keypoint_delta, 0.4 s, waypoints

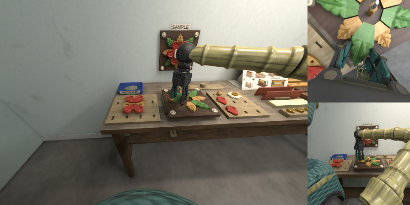R 141 330 491, 0 100 1, 67 1 -74, 52. Camera 405, 0 60 80, 100 0 0

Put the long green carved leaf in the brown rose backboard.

R509537492508500482493498515
